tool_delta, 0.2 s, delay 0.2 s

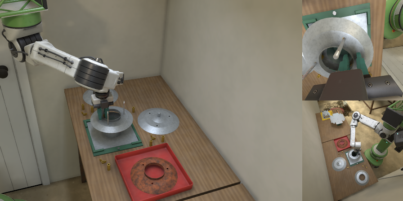R -178 925 1144, 0 100 0, -93 0 -37, 22. Base. Camera 1044, 4 58 81, 100 -6 0

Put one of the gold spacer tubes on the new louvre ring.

R500500442499499500505
